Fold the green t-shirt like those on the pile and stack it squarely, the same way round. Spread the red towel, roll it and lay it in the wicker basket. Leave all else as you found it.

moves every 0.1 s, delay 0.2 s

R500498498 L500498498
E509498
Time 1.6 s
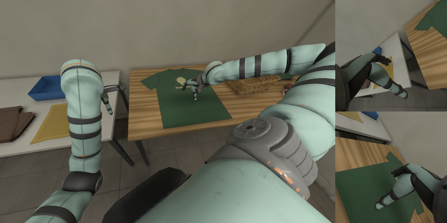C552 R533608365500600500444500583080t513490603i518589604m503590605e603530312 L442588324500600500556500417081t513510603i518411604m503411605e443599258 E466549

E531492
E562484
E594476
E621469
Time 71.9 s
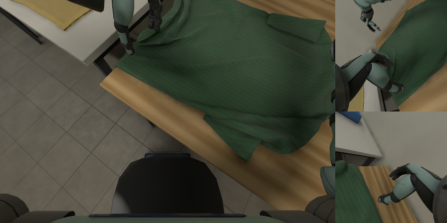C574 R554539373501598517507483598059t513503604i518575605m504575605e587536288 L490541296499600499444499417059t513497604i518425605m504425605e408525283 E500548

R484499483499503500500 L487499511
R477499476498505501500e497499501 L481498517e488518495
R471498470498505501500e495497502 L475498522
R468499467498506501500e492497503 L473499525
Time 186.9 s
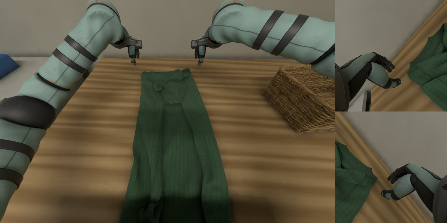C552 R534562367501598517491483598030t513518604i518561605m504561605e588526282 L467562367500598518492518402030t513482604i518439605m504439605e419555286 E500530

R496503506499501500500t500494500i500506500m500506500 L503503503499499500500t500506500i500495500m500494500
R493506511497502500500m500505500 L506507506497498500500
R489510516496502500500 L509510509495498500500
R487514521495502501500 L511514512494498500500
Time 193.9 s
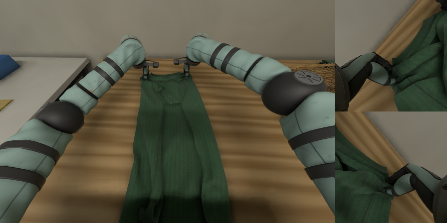C552 R525589378500600500500500600007t513527605i519544606m503551606e565542291 L474589372500600500500500400006t513473604i518455606m504454606e433562289 E500530

R501502496t505536480i497475486m501485493 L499503496t500490497i499507497
Lt502476491i497516493m500509495
Lt504465482i497523487m501512492
Ri497475486 Lt505462480i496524486m502513492
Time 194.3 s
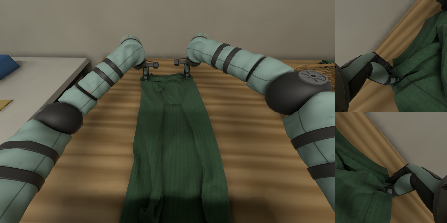C552 R525589377500600500500500600002t512530604i518543606m504547605e567542291 L474589371500600500500500400003t513473605i518458605m504457607e432563289 E500530

Rm499488494
Li496525485m502513492
Rt505535480
Lt505463480
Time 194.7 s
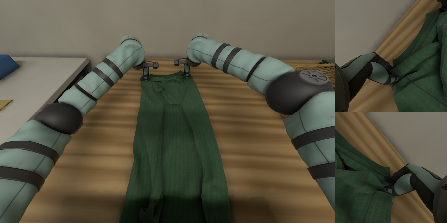C552 R525589377500600500500500600002t512530604i518543606m503546604e567542291 L474589371500600500500500400001t513472605i518458605m502458606e431563289 E500530

Lm501514492
hold
R501500499 L500500499
R501497499501500500500 L500497500501500500500
R500490498502500500500 L500490500502500500500
R500482497503500501500i496474485 L500482499503500500500
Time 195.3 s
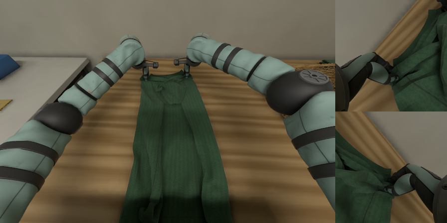C552 R525589377500600500500500600002t512530604i518543606m502545604e567542291 L474588371500600500500500400001t513471605i518458606m504457606e432562288 E500530

R501475497504500501500 L500476498504500500500
R501472496504500500500 L500473498505500500500
R501472495505500500500m502488494 L501472498506500500500
R502474494506500500500 L501473497506500500500
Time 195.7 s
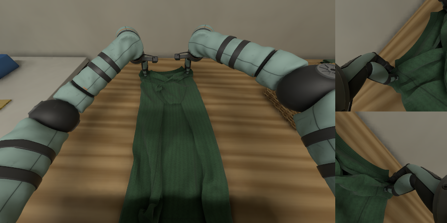C552 R525580376500600505500495600002t512530604i518543606m502546604e570538290 L474580371500600505500505400001t513471605i518458606m504457606e431560288 E500530

R504474493506500500500 L502474497506500500500
R504474491506500500500 L502474498506500500500
R504475491505500500500 L502476498505500500500
R503478493504500500500t505536480e505490496 L502479497505500500500
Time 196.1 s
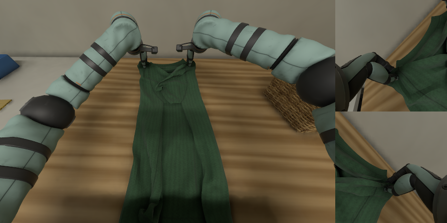C552 R526569374500599514500486599002t512530604i518543606m504546605e575533288 L475569371500599514500514401001t513471605i518458606m504457607e429557288 E500530

R502485495503500500500 L501485497
R501490496 L501490498502500500500
hold
R500498498 L500498499
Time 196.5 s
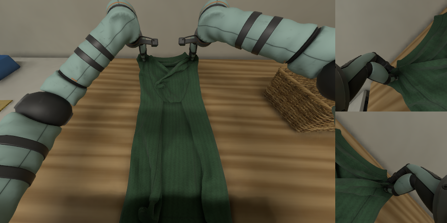C552 R527562373500598520500480598002t512530604i518543606m504546605e579528286 L475562371500598520500520402001t513471605i518458606m504457607e429554289 E500530

hold
hold
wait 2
R500499500
R500500501
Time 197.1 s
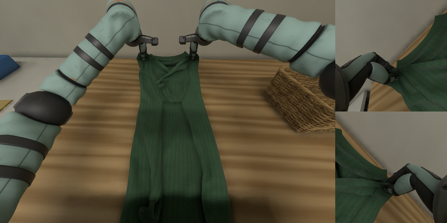C552 R528561372500598520500480598002t512530604i518543606m504546605e580528286 L476561371500598521500521402001t513471605i518458606m504457607e429554289 E500530

L500499499
hold
hold
hold
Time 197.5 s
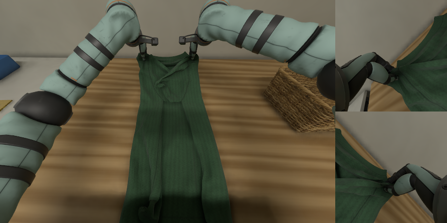C552 R528561373500598520500480598002t512530604i518543606m504546605e579528286 L475561371500598521500521402001t513471605i518458606m504457607e429554289 E500530

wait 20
R500496497501500500500 L499496497
R500492495502500500500 L499493495501500500500
R500487491503500500500 L500488492503500500500
R501483488504500500500 L501483489504500500500
R502479485505500500500 L501479487505500500500
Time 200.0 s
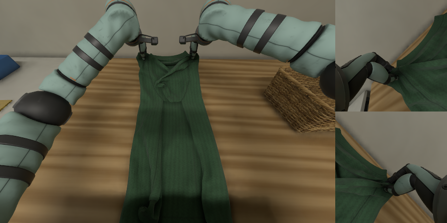C552 R528560372500598521500479598002t512530604i518543606m504546605e580527285 L475560370500598521500521402001t513471605i518458606m504457607e429554289 E500530

R501477483505500500500 L501477485505500500500
R501477483505500500500 L501477484505500500500
R502477483506500499500 L501477484506500500500
R502478482506500499500 L501478483506500500500e493494499
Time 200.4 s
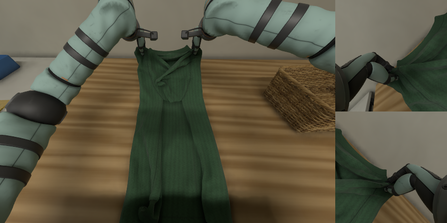C552 R528552367500596528500472596002t512530604i518543606m504546605e585523283 L476552366500596528500528404001t513471605i518458606m504457607e426553288 E500530

R502479481505500500500 L501478483505500500500
R501478481505500500500 L501478482505500500500
R502478481506500500500e509491491 L501478481506500500500
R502479480506500500500e508490491 L501479481506500500500
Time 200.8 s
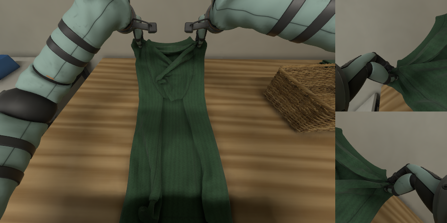C552 R529542359500593537500463593002t512530604i518543606m504546605e591519279 L476542359500593536500536407000t513471605i518458606m504457607e423550288 E500530

R501480479505500500500 L502479480505500500500
R501480479505500500500 L502480479505500500500m501515491
R502481480506500500500 L501481480506500500500
R501482482505500500500 L501482481505500500500
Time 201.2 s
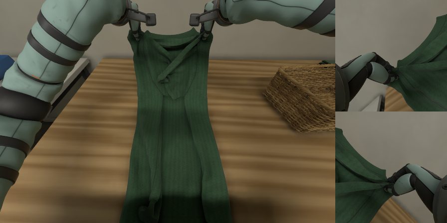C552 R530534351500589545500455589001t512530604i518543606m504546605e595515274 L477534352500589545500545411000t513470605i518458606m504457607e421548287 E500530

R501485484504500500500 L502485483504500500500
R500489488503500500500 L501490487503500500500
R500493492 L501494492502500500500
R500496496 L500496496
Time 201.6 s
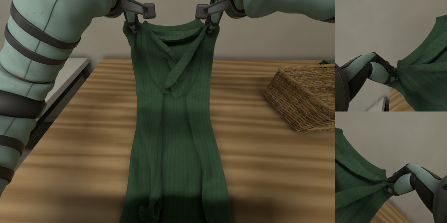C552 R530527344500585552500448585001t512530604i518543606m504546605e599512271 L478527344500586552500552414000t513470605i518458606m503457607e420545287 E500530

hold
hold
hold
hold
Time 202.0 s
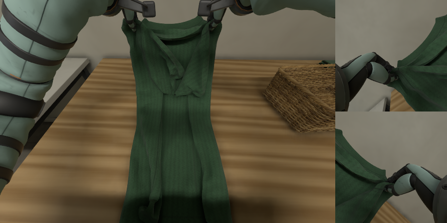C552 R531525342500585553500447585001t512530604i518543606m504546605e599511270 L478525342500585553500553415000t513470605i518458606m503457607e419545287 E500530

R500499499501500500500 B496500500
B486500500
B473500500
B461500499
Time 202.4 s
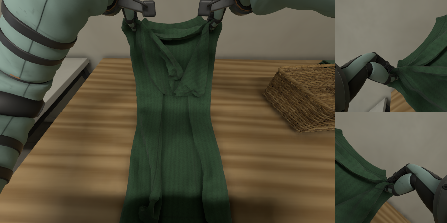C552 R531525342500585553500447585001t512530604i518543606m504546605e599511269 L478525342500585553500553415000t513470605i518458606m503457607e419545286 E500530

B452500499
B445500499
B440500499
B438500499
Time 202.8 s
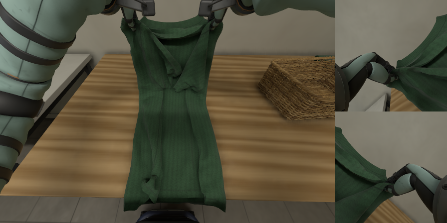C552 R531525341500584554500446584001t512530604i518543606m504546605e600511269 L478525341500585553500553415000t513470605i518458606m503457607e419544286 E500530

B439500499
B443500500
B450500500
B458500499
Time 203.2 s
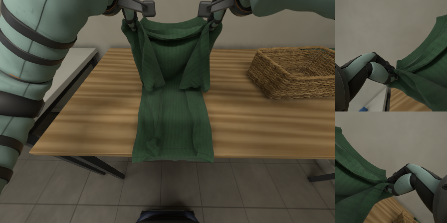C552 R531525342500584554500446584001t512530604i518543606m504546605e599511270 L478525342500585553500553415000t513470605i518458606m503457607e419545287 E500530

B469500499
R500499501 B481500500
hold
hold
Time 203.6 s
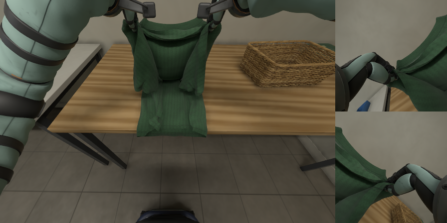C552 R531525343500584554500446584001t512530604i518543606m504546605e599512272 L478525343500585553500553415000t513470605i518458606m503457607e419545289 E500530

B500500500
hold
R500495494
hold
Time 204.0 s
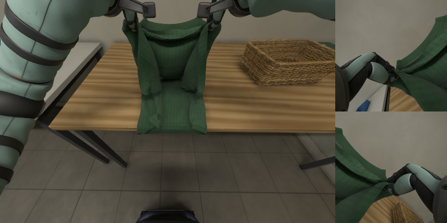C552 R531526343500585553500447585001t512530604i518543606m504546605e599511269 L478526343500585553500553415000t513470605i518458606m503457607e419545286 E500530

hold
Li495526484
hold
hold
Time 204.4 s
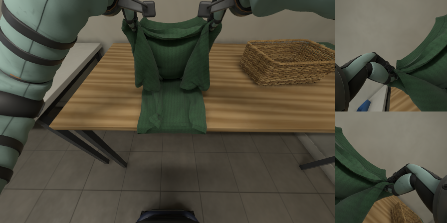C552 R531525342500584554500446584001t512530604i518543606m504546605e599512270 L478525342500585553500553415000t513470605i518458606m503457607e419545287 E500530

hold
hold
Lt505463480
hold
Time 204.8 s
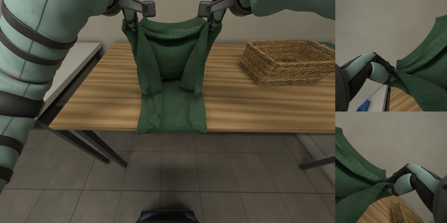C552 R531525342500584554500446584001t512530604i518543606m504546605e599511270 L478525342500585553500553415000t513471605i519458606m503457607e419545287 E500530

hold
hold
hold
hold
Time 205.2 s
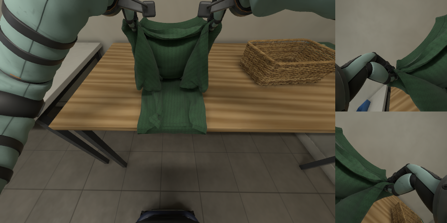C552 R531525342500584554500446584001t512530604i518543606m504546605e599511270 L478525342500585553500553415000t513470605i519458606m503457607e419545287 E500530

hold
hold
hold
hold
